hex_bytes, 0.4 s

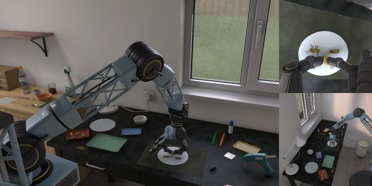R 156 844 1193, -9 100 2, -97 -10 23, 8, tips 0 -18 158, 30 116 165, 0 13 161, -30 108 169. Camera 865, -1 37 93, 100 3 0

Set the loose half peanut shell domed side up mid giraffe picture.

8067F1862800800800FFF800800800800800800800800800800800800
